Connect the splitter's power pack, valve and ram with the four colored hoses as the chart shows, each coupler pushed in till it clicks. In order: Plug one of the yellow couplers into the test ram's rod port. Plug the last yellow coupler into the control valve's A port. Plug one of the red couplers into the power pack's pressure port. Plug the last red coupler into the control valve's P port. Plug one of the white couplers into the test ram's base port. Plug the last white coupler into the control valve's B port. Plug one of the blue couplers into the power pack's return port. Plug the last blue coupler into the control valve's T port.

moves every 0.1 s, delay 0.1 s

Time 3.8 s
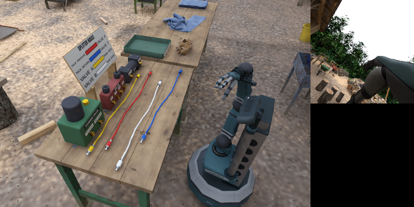C543 R581664443442554439455416469096t515488623i521606624m504606625e644744507

hold
R500499500
R500497500e500497500
R500493500e501493501
R500489500e501489501
R500486500e501486501
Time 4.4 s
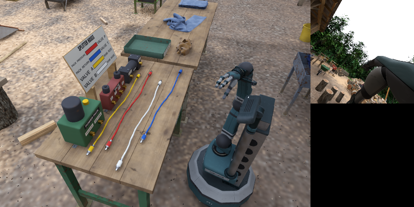C543 R581663443442554439455416469096t515488623i521606624m504606625e643743507

R500484500e501483500
R500480500e500480500
R500477500e499478499
R500474500e496476496
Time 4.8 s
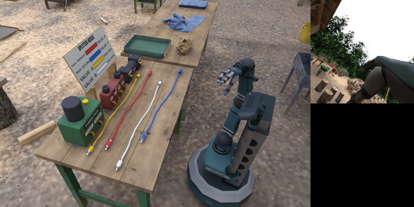C543 R581654443442554439455416469096t515488623i521606624m504606625e643733506

R500473500e493476494
R500475500e495477495
R500477500e499478499
R500478500e500478500
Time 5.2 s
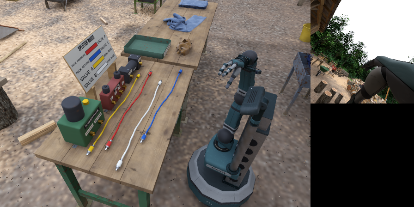C543 R581645443442554439455416469096t515488623i521606624m504606625e641726505

R500478500e500478500
R500477500e499478499
R500479500e502479502
R500479500e501479501
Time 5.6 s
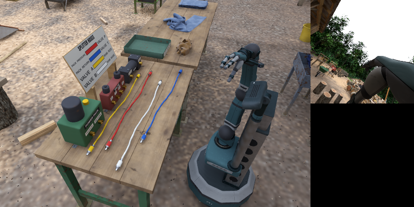C543 R581636443442554439455416469096t515488623i521606624m504606625e641717504

R500479501e501479501
R500478500e499478499
R500478500e500478500
R500479500e502478502
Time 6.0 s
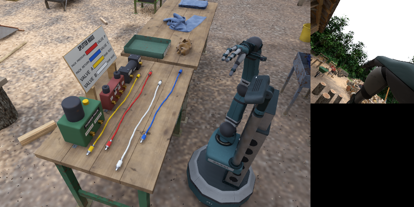C543 R581626443442554439455416469096t515488623i521606624m504606625e641706504

R500478500e501478501
R500478500e500478500
R500479500e500479500
R500479500e501479500
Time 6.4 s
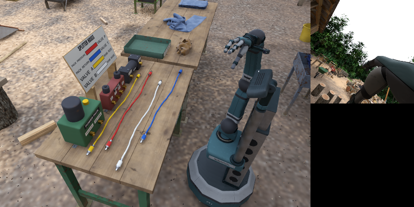C543 R581618443442554439455416469096t515488623i521606624m504606625e641699505

R500479501e501479501
R500479500e501479501
R500477500e499478499
R500477500e500478500
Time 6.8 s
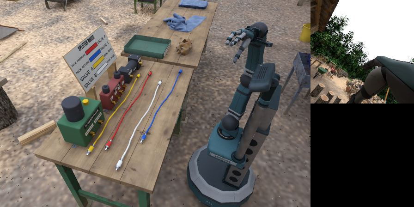C543 R581608443442554439455416469096t515488623i521606624m504606625e641688505

R500478500e500478500
R501478501e501479501
R500477500e499478499
R500479500e501478501
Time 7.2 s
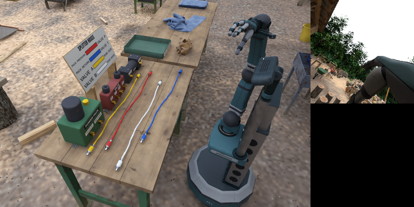C543 R581600443442554439455416469096t515488623i521606624m504606625e641681505

R500479500e501479500
R500478500e500479500
R499478500e500478500
R500479500e501478501
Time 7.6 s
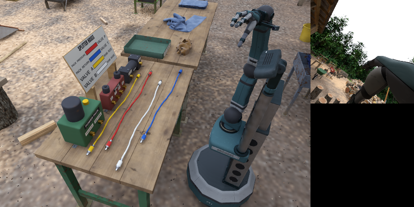C543 R581591443442554439455416469096t515488623i521606624m504606625e641672504

R501478501e500478500
R500478500e501478501
R499478500e500478500
R500478500e499478499
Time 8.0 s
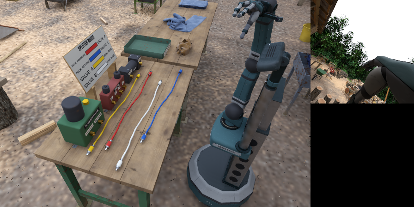C543 R581581443442554439455416469096t515488623i521606624m504606625e641660505

R500479500e501479501
R500478500e501478501
R501478500e502478502
R500480500e504479504
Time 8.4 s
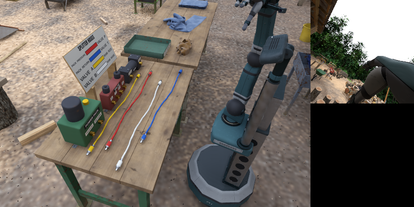C543 R581571443442554439455416469096t515488623i521606624m504606625e641651505

R500484500e508480507
R500487501e506484506
R500490500e502489502
R500494500e499494499
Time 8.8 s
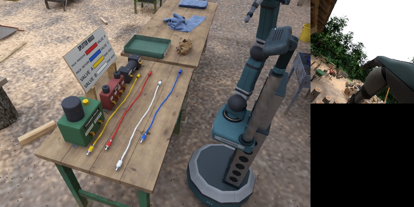C543 R581565443442554439455416469096t515488623i521606624m504606625e644645507

R500497500e499497499
hold
hold
R500499500
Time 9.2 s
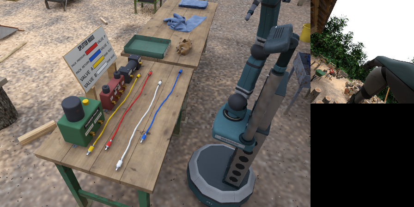C543 R581564443442554439455416469096t515488623i521606624m504606625e644644507

hold
hold
B501500506
B503500517
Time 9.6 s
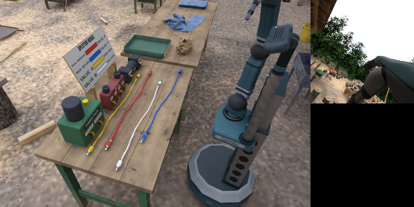C543 R581564443442554439455416468096t515488623i521606624m504606625e643644507

B506500531
B508500542
R500500500 B510500553
B512501562
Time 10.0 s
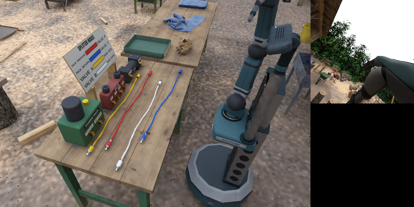C543 R583564439448554434458416465096t515488623i521606624m504606625e640644508

B513501570
B514501576
B515501580
R501500499 B516501582
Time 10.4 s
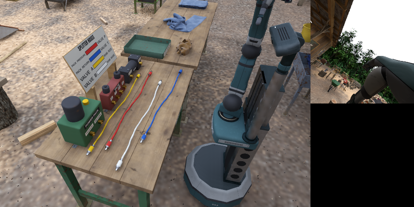C543 R591564428465554424468416456096t515488623i521606624m504606625e629644509

B515501581
R500500500500500500500 B515501579
R501499500 B514501575
B513501569
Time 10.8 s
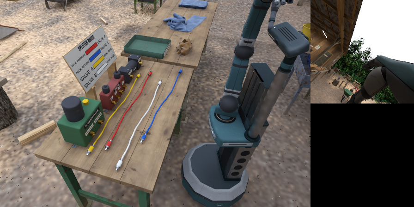C543 R599564421481554418477416450096t515488623i521606624m504606625e622644508

B511501560
B510501550
B508501539
R499500500 B505500528
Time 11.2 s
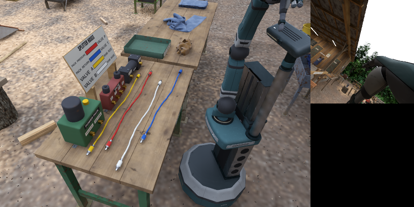C543 R607564416495554416486416447096t515488623i521606624m504606625e614644505

B502500514
hold
hold
hold
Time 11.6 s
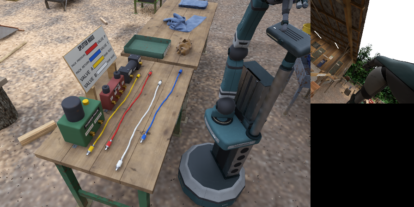C543 R608564415498554416488416447096t515488623i521606624m504606625e612644504

hold
hold
Ri499500500m500493500
Ri497500500m500467494
Ri495500500m501444473
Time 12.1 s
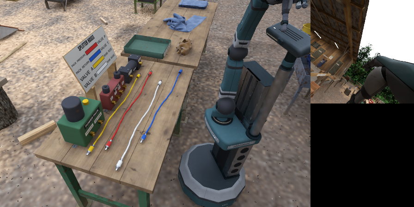C543 R608564415498554416488416447096t515488623i521606624m504603625e612644504

Ri495500500m502447456
Rm502469459
hold
Rm500497491
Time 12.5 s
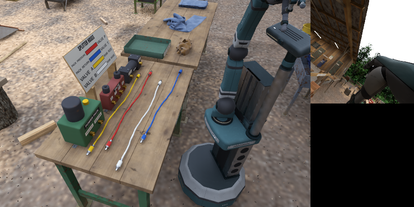C543 R608564415498554416488416447072t515488623i516605624m506544582e612644504

Rm500500494
hold
R496502496500501500500t500510502i500484502
R488505488501504501500t500512502i500483502
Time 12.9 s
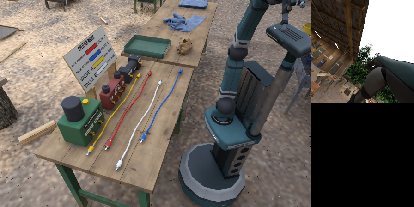C543 R608564415498554416488416447072t515488623i515605624m506544575e612644504

R477510478503508501500t500512501i500485501
R464515468505512501500t500511500i500490500
R453520464505514502500t500509500i500489500
R445522466505515502500t500510500i500489500
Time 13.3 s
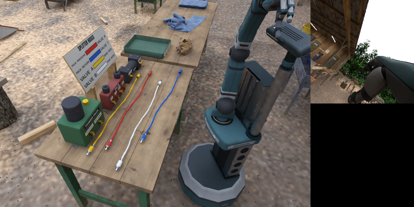C543 R597569405487558420482419444047t515503625i515586626m506544574e613643501

R441523472505515501500t500510500i500489500
R438525476506515501500t500509500i500489500
R436525481506515501500t500509500i500494500
R434526487505515501500t500509500i500495500
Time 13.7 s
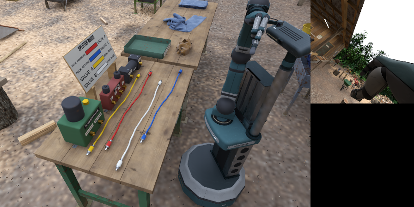C543 R573579393470564429472423443029t515514625i515572626m506544574e613643494

R433526492505514501500t500505500
R433527497505514500500t501509498i501487497m500500499
R433528501505514500500t500504500i500499500m500499500
R434528506505513500500t501512497i501490497m500500499
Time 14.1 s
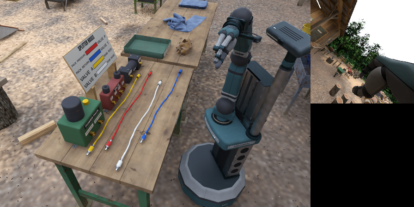C543 R542592390456569442459428444014t516524624i516563624m506544573e610642487

R435529512505513499500t499500500i499506501m500500501
R435529516505513499500
R436530520505513499500
R438530524504513499500
